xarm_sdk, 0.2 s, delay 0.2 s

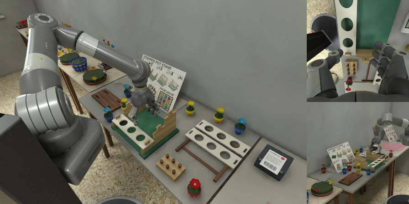R 437 -118 192, 1 0 -100, 87 -50 0, 88, tips 0 -57 176, 30 54 178, 0 55 178, -30 54 178. Base. Camera -200 -419 856, 72 28 -63, 31 -95 -6
arm.set_servo_cartesian([437.1, -117.9, 192.0, 179.7, -0.4, 60.3])
arm.set_gripper_position(490)
arm.move_thumb(0.0, -56.6, 175.8)
arm.move_index(30.3, 54.5, 178.0)
arm.move_middle(0.0, 54.6, 178.2)
arm.move_ring(-30.3, 54.3, 177.8)
base.move(0.0, 0.0, 0.0)

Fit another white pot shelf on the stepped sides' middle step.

arm.set_servo_cartesian([444.8, -206.4, 233.1, 179.8, -0.2, 60.3])
arm.set_gripper_position(492)
arm.move_index(30.3, 54.6, 178.1)
arm.move_middle(0.0, 54.7, 178.2)
arm.move_ring(-30.3, 54.2, 177.8)
